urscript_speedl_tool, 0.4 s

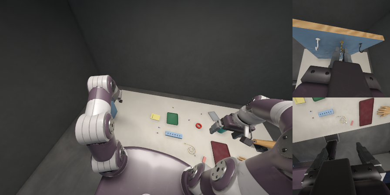R 387 489 188, 0 100 0, 97 0 -24, 94. L -355 629 538, -69 62 37, 37 -14 92, 15. Base. Camera 1044, 0 75 66, 100 0 0

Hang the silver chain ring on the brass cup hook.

speedl(in_tool([0.000, 0.000, 0.000, 0.00, 0.00, 0.00]), a=5) # right
rq_move(0) # right
speedl(in_tool([-0.002, 0.001, -0.005, 0.00, 0.00, 0.00]), a=5) # left
rq_move(131) # left
set_base([0.000, 0.000, 0.000])
